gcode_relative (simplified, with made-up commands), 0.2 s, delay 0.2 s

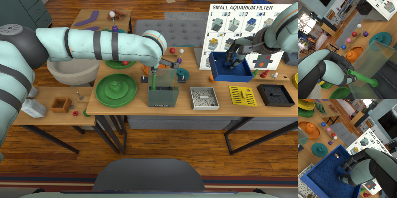R 431 -272 232, 0 0 -100, 100 -1 0, 7, tips 13 29 105, 20 49 105, 6 48 105. L 493 -22 138, 1 1 -100, -100 8 -1, 7, tips 14 -29 105, 21 -50 105, 6 -48 105. Base. Head 0 54. Camera 83 -2 544, 55 0 -83, 0 -100 0

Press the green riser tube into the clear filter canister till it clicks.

T1 G91 G1 X0.0 Y0.0 Z0.0 A0.0 B0.0 C0.0 S0.0
T1 M100 (thumb) 0.8 -0.2 1.0
T2 G91 G1 X0.0 Y0.0 Z0.0 A0.0 B0.0 C0.0 S0.0
